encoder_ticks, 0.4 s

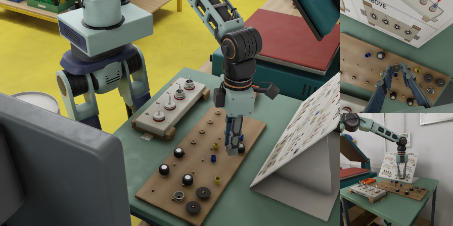R joints -1 61 -11 52 10 67 -66, 697 -39 79, 0 0 -100, 85 -53 0, 25. Torso joints 442. Base. Camera 1208 -640 771, -62 49 -61, 63 78 -1
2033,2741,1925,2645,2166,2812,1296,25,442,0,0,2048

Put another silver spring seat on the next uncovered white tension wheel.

2003,2575,1916,2884,2153,2744,1289,19,442,0,0,2048
